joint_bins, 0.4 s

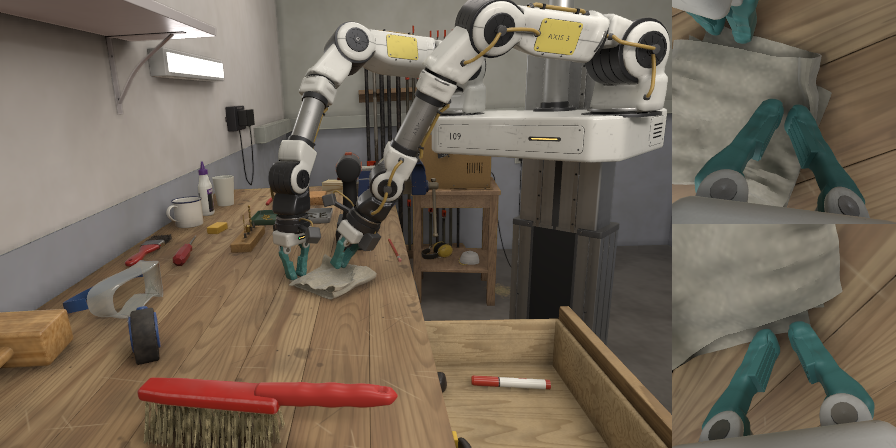R joints 23 73 20 79 -36 34 -81, 512 -247 895, 0 0 -100, 100 9 0, 8. L joints -28 72 16 84 -12 -4 -42, 440 -193 911, 26 -46 -85, -96 -17 -20, 3. Torso joints 836. Camera 1056 519 1238, -63 -73 -25, -75 66 -5

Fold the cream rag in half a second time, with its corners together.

127 131 130 122 128 132 124 33 126 127 126 131 129 125 129 23 128
